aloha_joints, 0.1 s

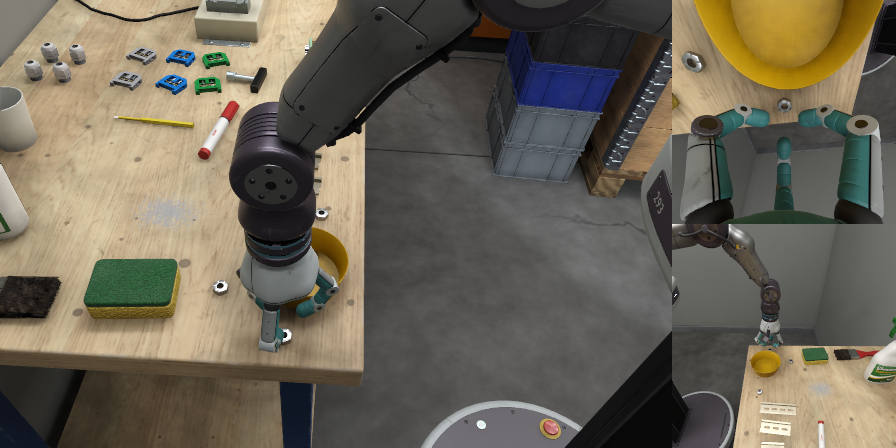R joints -2 66 81 32 -140, 492 15 39, 0 0 -100, -79 61 0, 31, tips 0 -22 111, 19 11 111, -19 11 111. Torso joints 799. Camera 444 342 544, -1 -68 -73, -100 -4 5
[-0.033, 1.155, 1.422, 0.566, -2.449, 0.26, 0.000, -0.022, 0.111, 0.019, 0.011, 0.111, -0.019, 0.011, 0.111, 0.799]

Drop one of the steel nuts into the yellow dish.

[-0.033, 1.169, 1.417, 0.557, -2.449, 0.26, 0.000, -0.022, 0.111, 0.019, 0.011, 0.111, -0.019, 0.011, 0.111, 0.799]
